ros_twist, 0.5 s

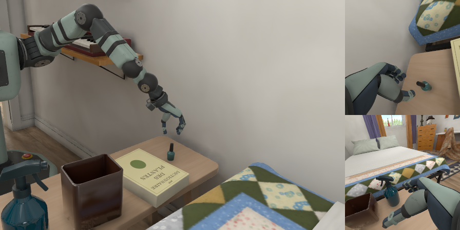R 471 -122 735, 56 56 -60, 64 -76 -12, 81, tips 13 -10 103, 18 89 104, 3 90 105, -11 90 102. L 590 440 562, 0 -1 -100, -61 -79 1, 37, tips 13 -15 104, 17 -64 105, 4 -65 105, -10 -66 102. Camera 1219 -325 1042, -59 71 -39, 74 66 8

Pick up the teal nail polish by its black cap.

right_twist: {linear: {x: 0.000, y: 0.000, z: 0.000}, angular: {x: 0.00, y: 0.00, z: 0.00}}
right_gripper: {position: 0.081}
right_thumb: {thumb_x: 0.000, thumb_y: 0.000, thumb_z: 0.000}
right_index: {index_x: 0.000, index_y: 0.000, index_z: 0.000}
right_middle: {middle_x: 0.000, middle_y: 0.000, middle_z: 0.000}
right_ring: {ring_x: 0.000, ring_y: 0.000, ring_z: 0.000}
left_twist: {linear: {x: 0.000, y: 0.000, z: 0.002}, angular: {x: 0.00, y: 0.00, z: 0.00}}
left_gripper: {position: 0.038}
left_thumb: {thumb_x: -0.002, thumb_y: 0.026, thumb_z: 0.004}
left_index: {index_x: 0.000, index_y: -0.013, index_z: 0.002}
left_middle: {middle_x: 0.000, middle_y: -0.006, middle_z: 0.002}
left_ring: {ring_x: 0.000, ring_y: 0.000, ring_z: 0.000}
